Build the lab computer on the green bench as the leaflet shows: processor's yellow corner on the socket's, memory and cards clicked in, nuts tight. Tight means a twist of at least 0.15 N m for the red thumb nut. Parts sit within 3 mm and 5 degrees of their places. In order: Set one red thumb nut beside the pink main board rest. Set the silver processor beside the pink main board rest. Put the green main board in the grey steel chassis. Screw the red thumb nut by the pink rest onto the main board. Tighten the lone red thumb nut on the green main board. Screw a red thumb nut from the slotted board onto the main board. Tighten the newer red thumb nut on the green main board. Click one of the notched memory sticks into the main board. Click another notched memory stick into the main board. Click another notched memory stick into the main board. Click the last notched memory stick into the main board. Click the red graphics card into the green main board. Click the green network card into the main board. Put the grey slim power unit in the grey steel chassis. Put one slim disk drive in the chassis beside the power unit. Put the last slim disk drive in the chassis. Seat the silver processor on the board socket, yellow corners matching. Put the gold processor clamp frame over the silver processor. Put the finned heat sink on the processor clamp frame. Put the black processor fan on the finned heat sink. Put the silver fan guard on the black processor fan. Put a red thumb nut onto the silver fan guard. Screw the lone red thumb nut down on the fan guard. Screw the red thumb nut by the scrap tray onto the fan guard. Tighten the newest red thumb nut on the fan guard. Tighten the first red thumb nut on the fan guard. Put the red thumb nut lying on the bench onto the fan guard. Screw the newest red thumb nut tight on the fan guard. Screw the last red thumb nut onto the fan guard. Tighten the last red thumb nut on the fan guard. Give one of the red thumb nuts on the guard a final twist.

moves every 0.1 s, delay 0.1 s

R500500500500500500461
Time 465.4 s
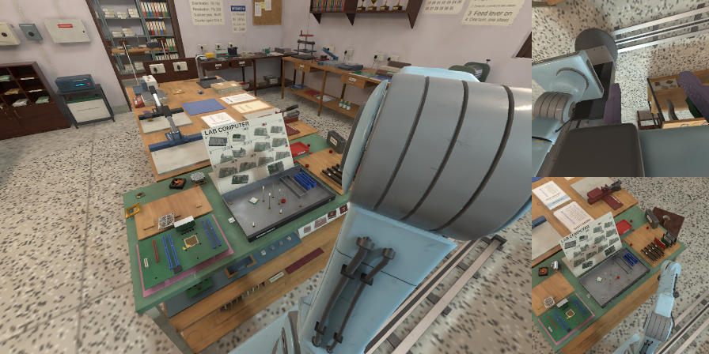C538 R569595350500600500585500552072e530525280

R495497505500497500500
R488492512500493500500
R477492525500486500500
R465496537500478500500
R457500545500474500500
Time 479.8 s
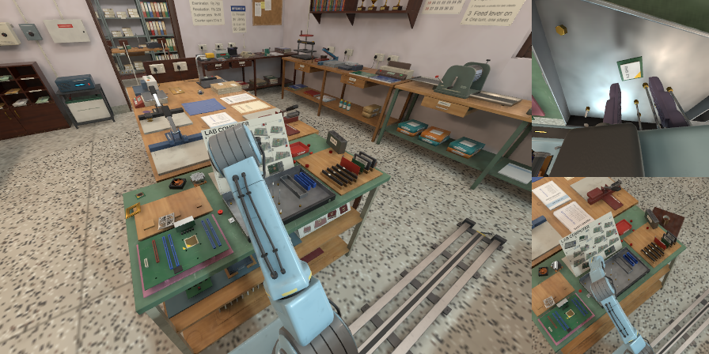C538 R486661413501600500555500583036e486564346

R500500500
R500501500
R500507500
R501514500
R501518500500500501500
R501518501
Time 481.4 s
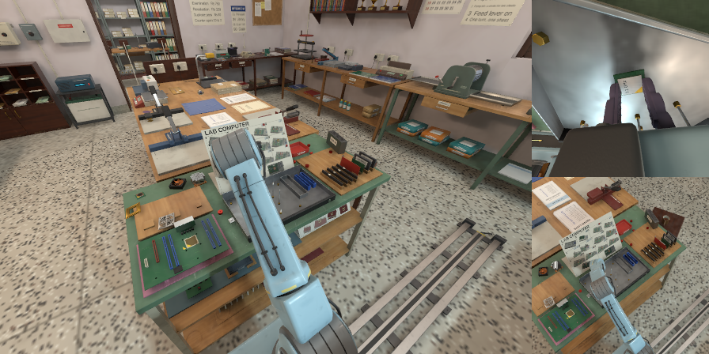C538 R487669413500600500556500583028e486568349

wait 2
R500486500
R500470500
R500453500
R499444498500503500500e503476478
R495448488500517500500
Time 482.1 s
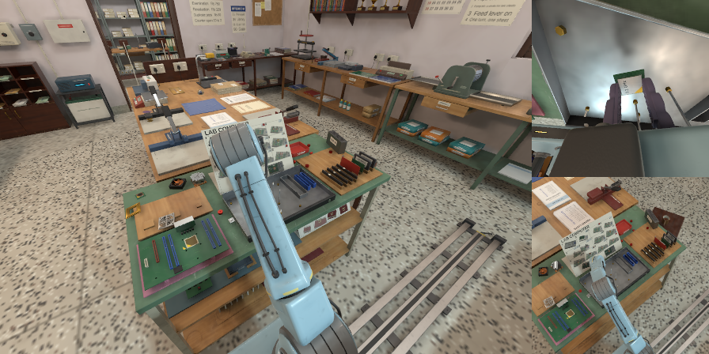C538 R487657413500600500556500583028e488562345

R490463476500532500500
R488481469499542500500
R488494466499548500500
R486500464500550500500e474494468
R486501463500551500500
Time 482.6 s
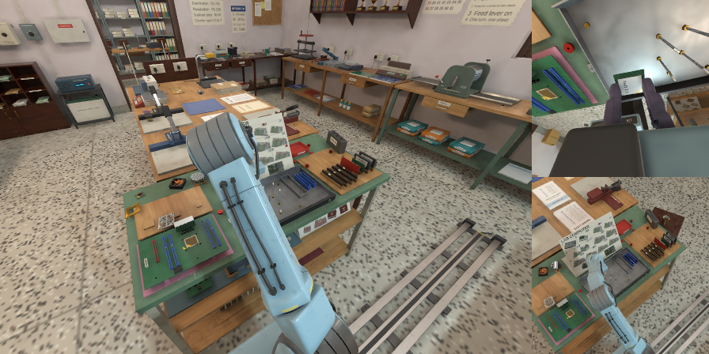C538 R482640401499600500593501536028e482551328

R486501464500550500500
R487501464500550500500
R486501463500551500500e472503464
R487506465500549500500e470509466
R489525472500539500500e469517480
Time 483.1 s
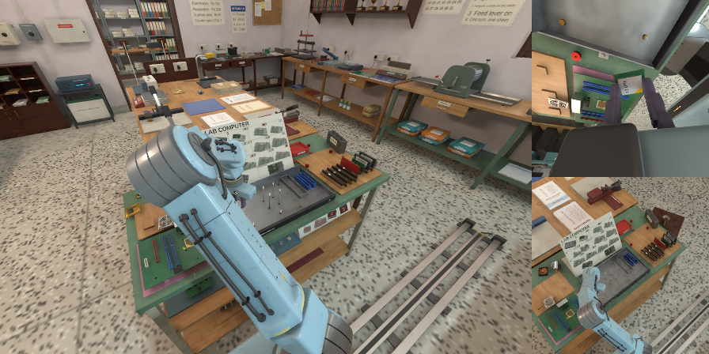C538 R474640381500600501583501444028e467550310

R493544481500526500500e470525497
R497551491499513500500e476528510
R499549497500504500500
R501538500
R501525500
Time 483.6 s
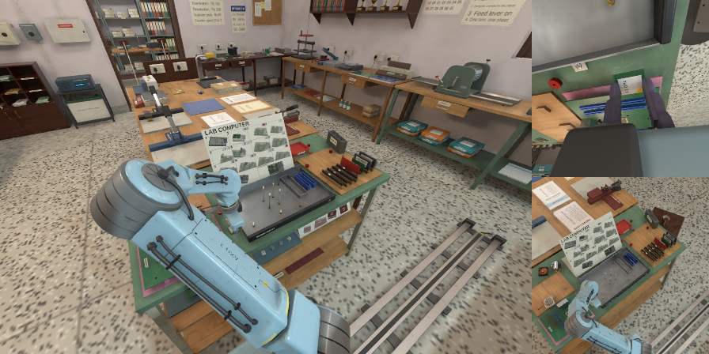C538 R471662372500600500551500414028e453562308

R501513499
hold
hold
hold
hold
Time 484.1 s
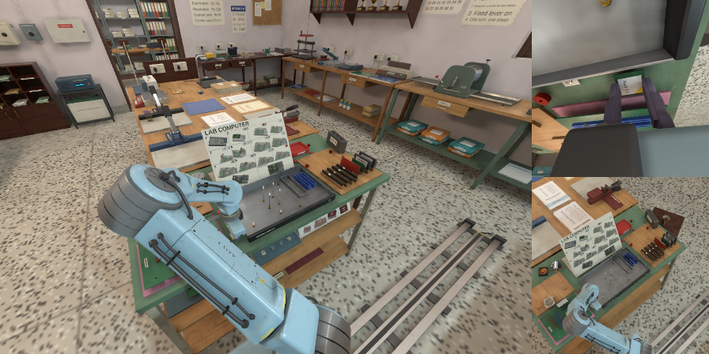C538 R471669372500600500552500414028e452566311

R500502501
R499503501
R499504500
R500504500
R501504500
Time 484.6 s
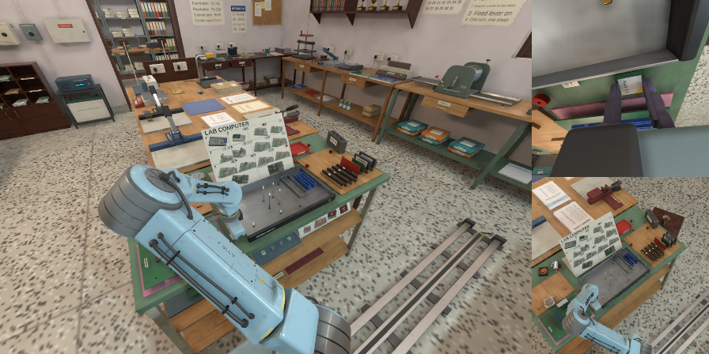C538 R471670372500600500552501414028e451567312

R500504500499500500500
R500500500500500500500
hold
hold
hold
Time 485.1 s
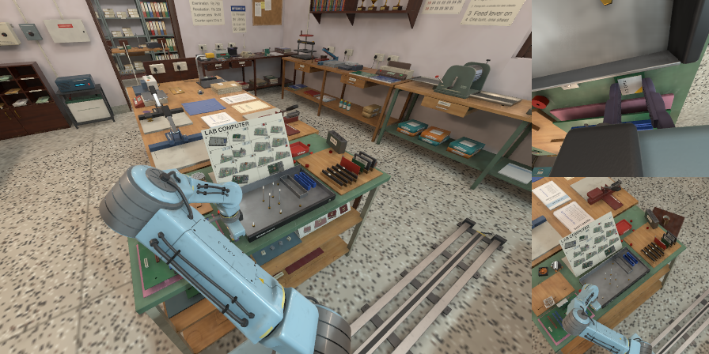C538 R471670372500600500552500414028e451567312

hold
hold
R500500500500500500510
R500500500500500500508
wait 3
R500497500
R500493501
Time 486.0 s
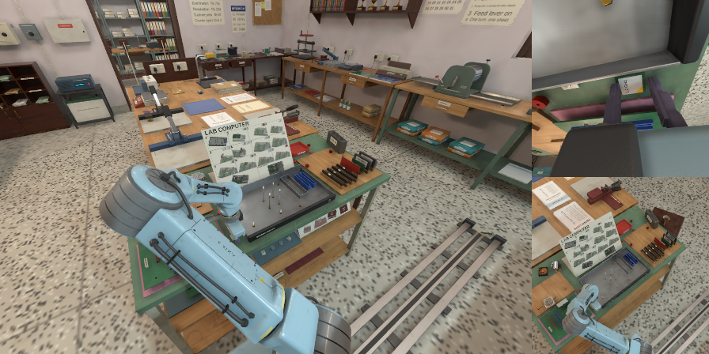C538 R471670372500600500552500414036e451567312

R500493501
hold
hold
R499487500499500500497
R499472500499498500500
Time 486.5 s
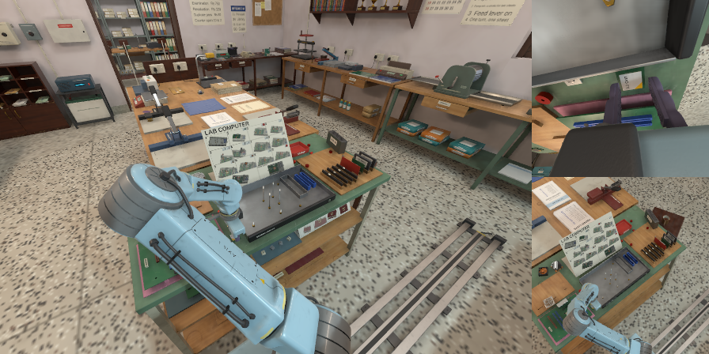C538 R471668372500600500552500414036e452566312

R496458499500492500500
R490453500500483500500
R483466500500469500500
R478486500500458499500e513487496
R475496500500452499500e509492501
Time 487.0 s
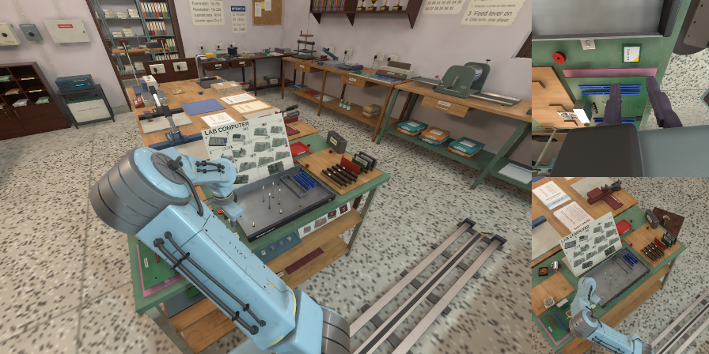C538 R466649372500600500573500432033e460553304

R474499500500451500500
R475500500500452500500
R475501500500453499500
R474500500500452499500
R475500500499453500500e505500508
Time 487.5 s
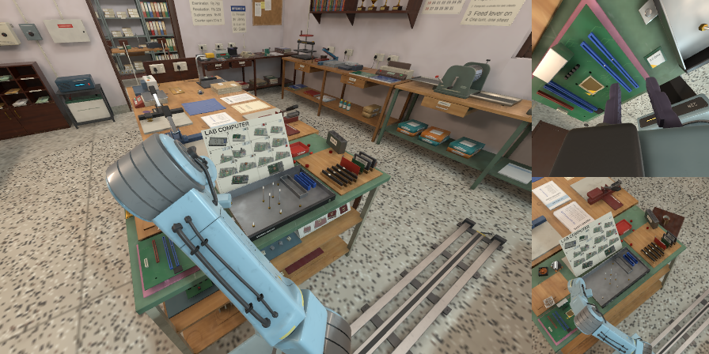C538 R452648372501600501598499517033e466550307

R475501499499453500500e503502508
R474501499500452500500e503502509
R475500500500452500500e503502510
R475500500500453500500
R474501500500452500500
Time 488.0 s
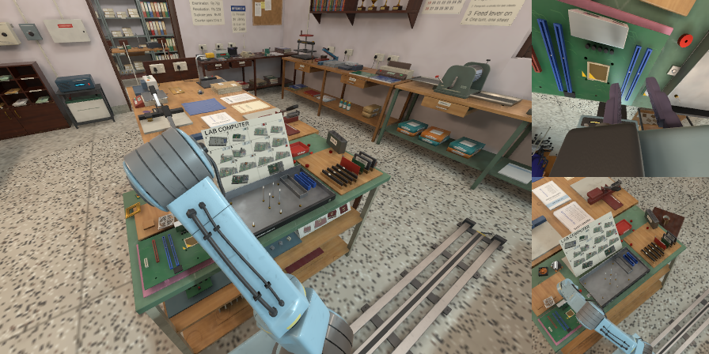C538 R438647372500600500546499589033e468550312

R475501499500453500500
R478501499499458500500
R480502500499462500500
R486506500500473500500
R491508500500483500500
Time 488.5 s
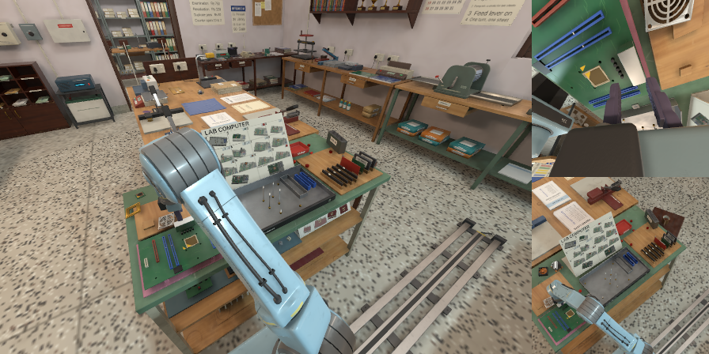C538 R425648372500600500463500593033e469553318

R496505500500491501500
hold
hold
hold
R500507500e495504499
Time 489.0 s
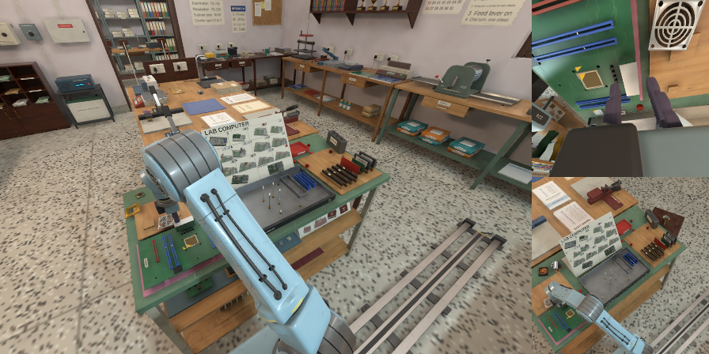C538 R423650372499600500448499586033e468555320

R500515500
R500522499499501500500
R501524499
R501520500
R500513501
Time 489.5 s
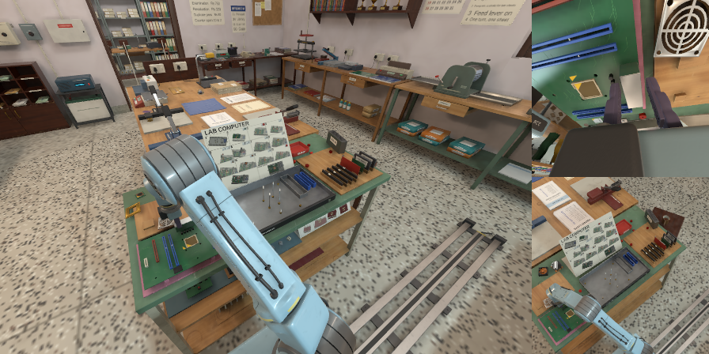C538 R423658371499600499449500586033e465558322

R499507502
hold
hold
hold
R500500500500500501467
hold
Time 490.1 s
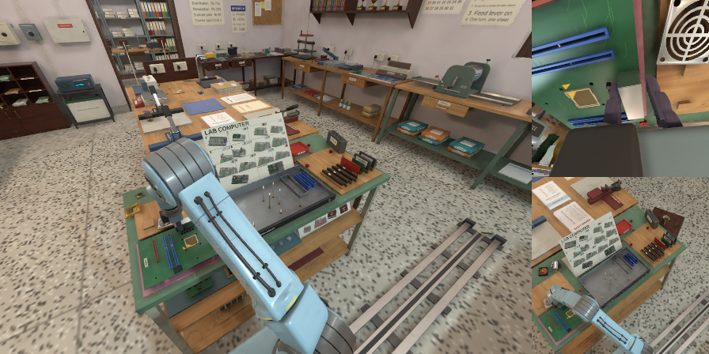C538 R423662372499600499449500586033e464560324

hold
hold
hold
hold
hold
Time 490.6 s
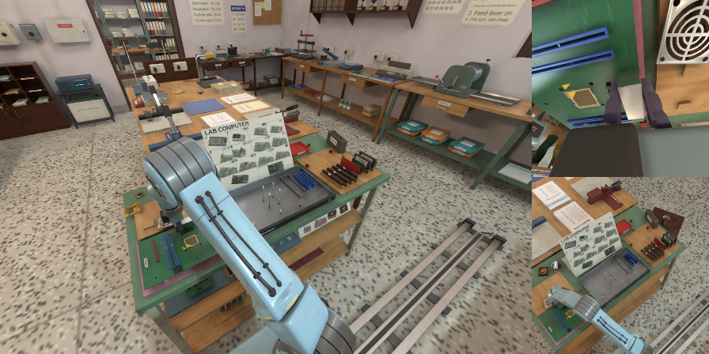C538 R423662372498600499449500586025e465560324

hold
R500487500
R500472500
R500454500
R503445503
R517452513
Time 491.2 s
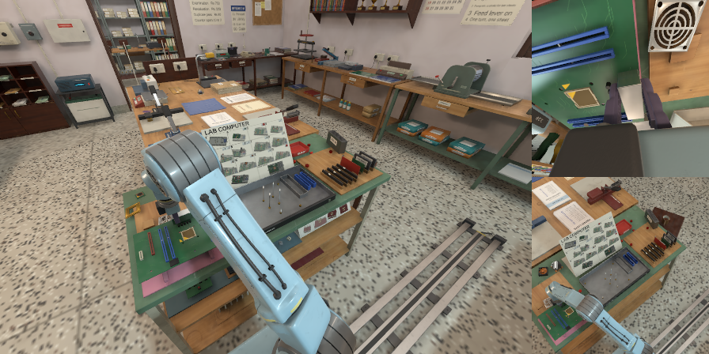C538 R423648372498600500449499586025e468555321

R533468525e520487504
R543486533499500499500
R547495534
R550498536
R549498536
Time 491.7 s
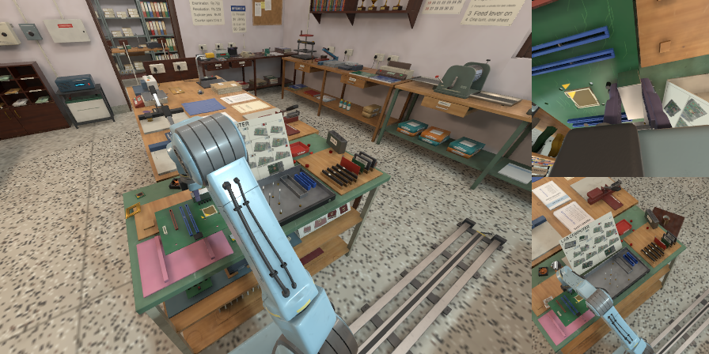C538 R444637387499600500449499586025e480549324

R548499536
R549500536
R548499535e517507521
R547498535
R548499536
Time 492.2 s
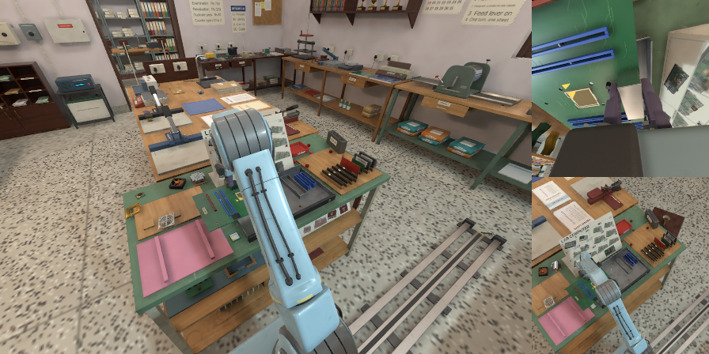C538 R470637407499600500449499586025e491551335

R549500536
R544501532500500499500
R537504527
R522509516
R511513508
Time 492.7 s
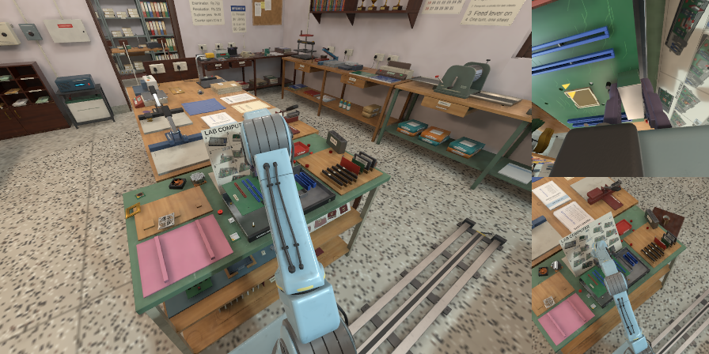C538 R494639424499600500449499586025e503558348

R504509503
hold
R500499499
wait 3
R500499499499500500500
R500501499
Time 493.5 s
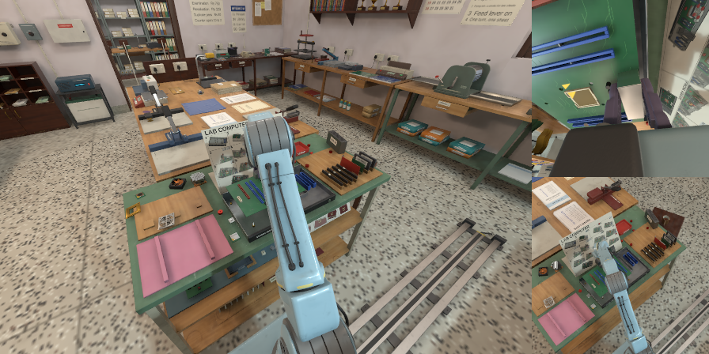C538 R495642426499600500449499586025e504560350

R501503499498500500500
R501504500
R500504500
R500504499
R500504499
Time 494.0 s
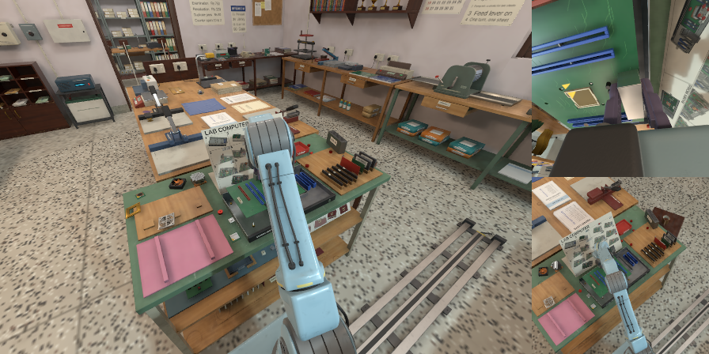C538 R495645425499600499449500586025e504562351

R500504500500500500500
R500504500
R501504499
R501504500
R500504500
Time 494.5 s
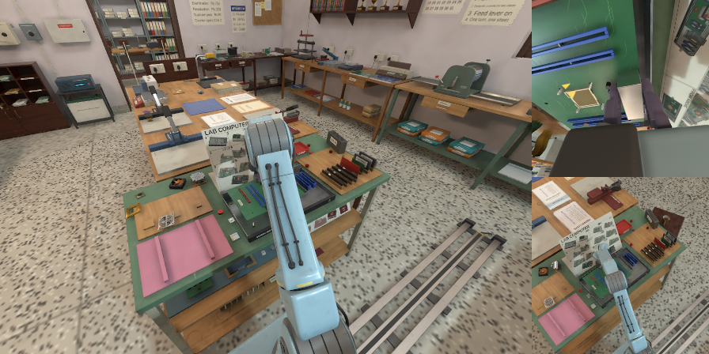C538 R496648425499600499449500586025e504562352

R500504500
R500504499
R500504499
R500504499e496503501
R500504500
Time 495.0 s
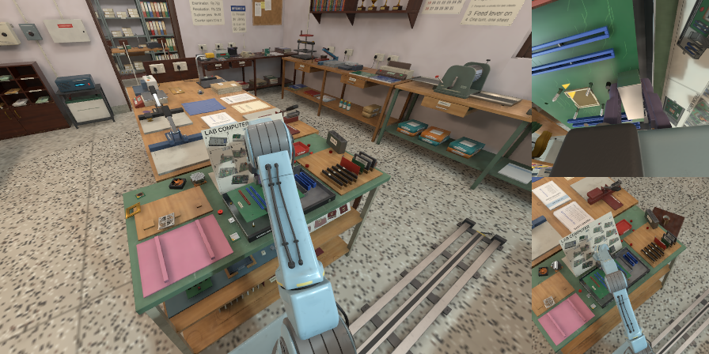C538 R496651425498600500449500586025e504563353

R500504500
R500504499
R500504499
R500504500
R500504500
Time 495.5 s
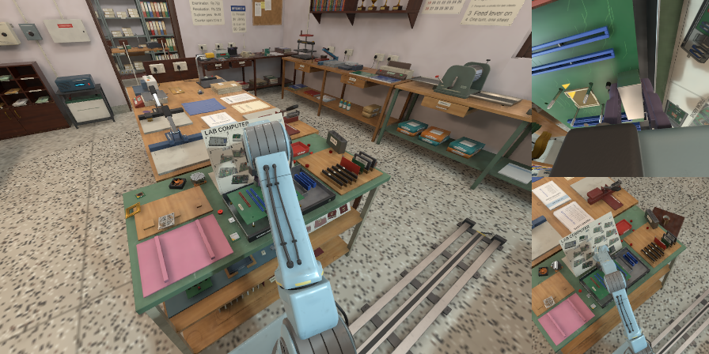C538 R496654425498600499449500586025e503565354

R500504499
R500504499
R500504500
R500504500
R500504500
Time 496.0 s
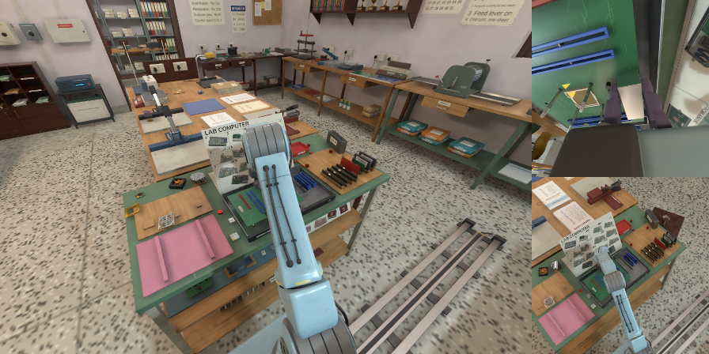C538 R495657425499600499449500586025e503566355

R500504499
R500504499
R500504500
R500504500
R501504499
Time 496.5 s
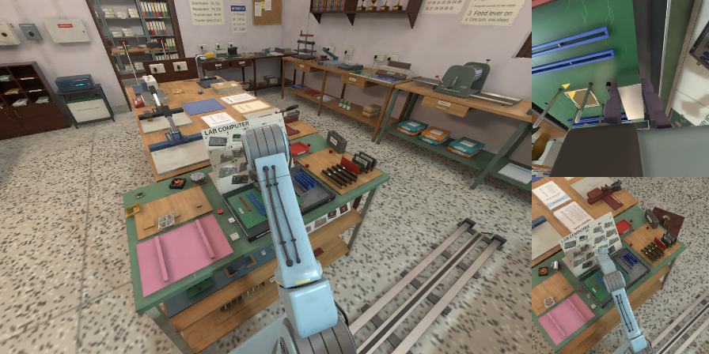C538 R495660425498600499449500586025e503567356

R501504499
R500505500
R500505500
R500504499
R500503499
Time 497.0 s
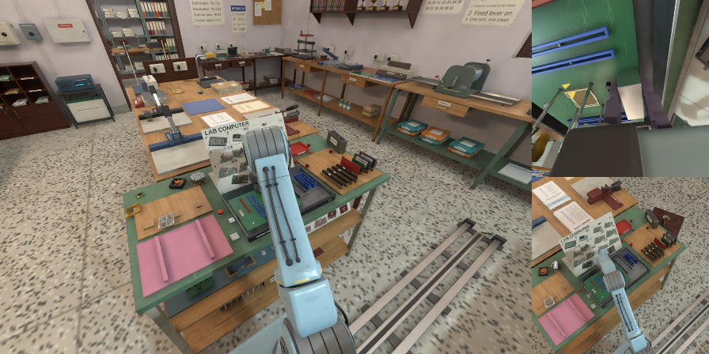C538 R496663425498600499449500586025e503569357

R500504500
R500504500
R500504500
R500504499
R500499500
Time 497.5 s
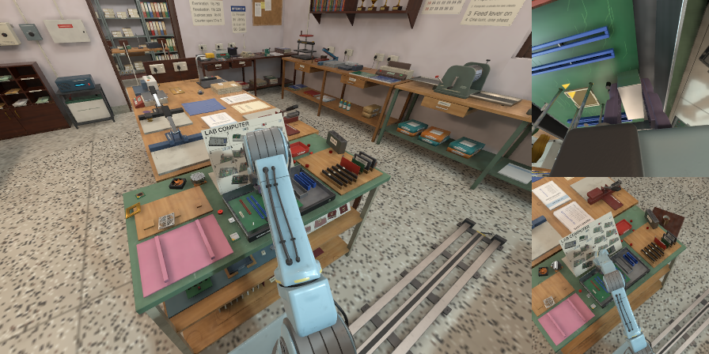C538 R495664426498600500449500586025e503570358

hold
hold
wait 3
R500500499500500500510
R500500499500500500507
hold
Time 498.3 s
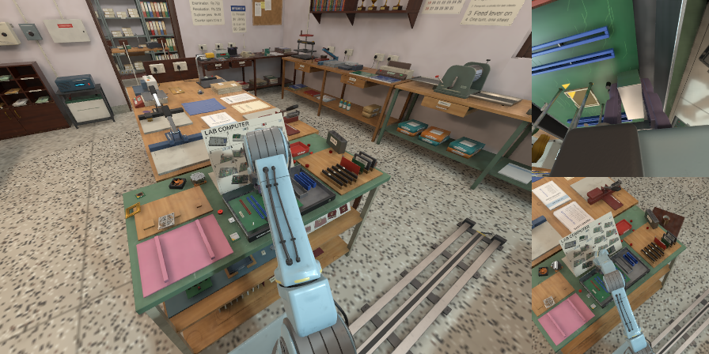C538 R496664425498600500449499586026e503570357

hold
R500498500
R501494499
R501488499
R500484500
